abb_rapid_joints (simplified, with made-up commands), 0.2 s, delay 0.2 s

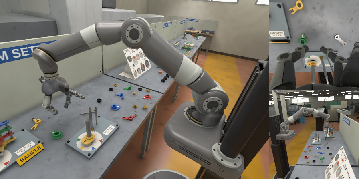R joints -25 51 4 65 -27 80 92, 669 308 989, -4 -3 -100, 8 -100 3, 39, tips 0 -32 176, 30 125 157, 0 30 178, -30 123 158. Torso joints 796. Base. Camera 37 608 1482, 47 -73 -50, -81 -58 9
MoveAbsJ [-25.2,50.6,3.6,64.7,-26.6,80.0,91.8], v10, fine, tool0;
g_MoveTo 38.6;
Set_thumb [0.0,-31.7,175.6];
Set_index [30.3,124.7,156.9];
Set_middle [0.0,30.2,177.8];
Set_ring [-30.3,123.4,158.2];
Set_torso [795.5];
Set_base [0.0,0.0,0.0];

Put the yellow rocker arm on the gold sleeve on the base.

MoveAbsJ [-35.2,60.7,-7.0,52.9,-27.0,66.7,122.8], v300, fine, tool0;
g_MoveTo 38.8;
Set_thumb [0.0,-31.9,175.5];
Set_index [30.3,124.9,157.4];
Set_middle [0.0,30.3,177.7];
Set_ring [-30.3,125.8,156.5];
